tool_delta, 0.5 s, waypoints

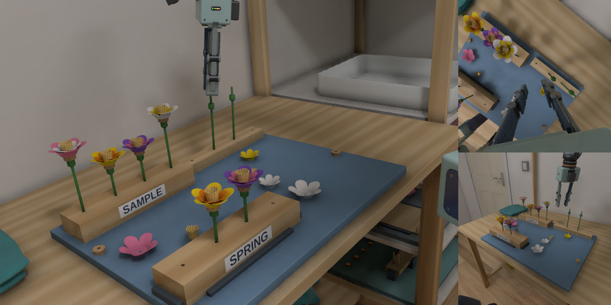R -64 254 960, -14 99 -4, -16 2 99, 38. Base. Camera 470, -4 40 92, 99 10 0

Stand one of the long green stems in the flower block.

R500554509496504513500 B500500500
